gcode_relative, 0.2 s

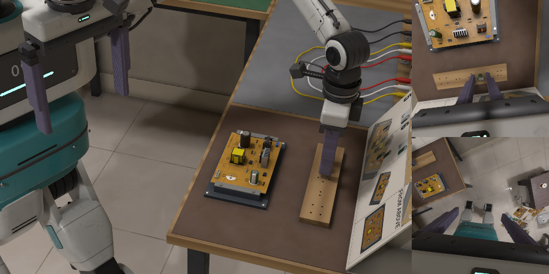R 305 5 317, 0 0 -100, 0 -100 0, 128. L 459 454 35, 0 0 -100, -48 88 0, 31. Base. Camera 976 -418 877, -55 56 -62, 70 71 2

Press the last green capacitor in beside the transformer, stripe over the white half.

T2 G91 G1 X0.1 Y0.1 Z-1.3
